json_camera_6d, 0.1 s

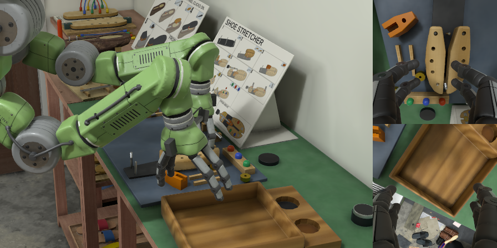R 15 125 1313, 19 85 50, 82 14 -56, 126, tips 18 -74 147, 18 74 147, -18 74 147, -18 -74 147. L 26 52 1618, -3 91 42, -37 -40 84, 53, tips 18 35 147, 18 -35 147, -18 -34 146, -18 39 147. Base. Camera 816, 2 -90 -43
{"right": {"position": [0.015, 0.125, 1.313], "rotation": [0.544, -0.512, 0.664, 0.817, 0.142, -0.559], "gripper": 0.126, "thumb": [0.018, -0.074, 0.147], "index": [0.018, 0.074, 0.147], "middle": [-0.018, 0.074, 0.147], "ring": [-0.018, -0.074, 0.147]}, "left": {"position": [0.026, 0.052, 1.618], "rotation": [-0.929, 0.133, -0.346, -0.370, -0.400, 0.838], "gripper": 0.053, "thumb": [0.018, 0.035, 0.147], "index": [0.018, -0.035, 0.147], "middle": [-0.018, -0.034, 0.146], "ring": [-0.018, 0.039, 0.147]}, "base": [0.000, 0.000, 0.000]}

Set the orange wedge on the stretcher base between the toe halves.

{"right": {"position": [0.015, 0.125, 1.313], "rotation": [0.544, -0.512, 0.665, 0.817, 0.141, -0.560], "gripper": 0.126, "thumb": [0.018, -0.074, 0.147], "index": [0.018, 0.074, 0.147], "middle": [-0.018, 0.074, 0.147], "ring": [-0.018, -0.074, 0.147]}, "left": {"position": [0.023, 0.039, 1.598], "rotation": [-0.965, 0.085, -0.250, -0.262, -0.415, 0.871], "gripper": 0.054, "thumb": [0.018, 0.034, 0.147], "index": [0.018, -0.035, 0.147], "middle": [-0.018, -0.034, 0.146], "ring": [-0.018, 0.035, 0.147]}, "base": [0.000, 0.000, 0.000]}
